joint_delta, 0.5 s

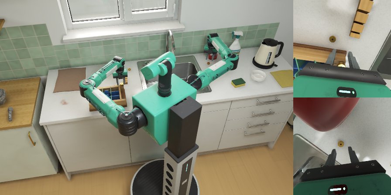R joints 116 92 -120 65 -90 87 -143, 393 -842 64, -2 0 -100, -90 -43 1, 40. L joints 90 6 -95 75 91 -85 39, 625 -66 64, 0 1 -100, -50 -86 -1, 40. Torso joints 659. Base. Camera -728 727 1408, 57 -44 -70, -63 -78 -2

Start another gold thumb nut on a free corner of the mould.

L499503505460501495457500 B500500500
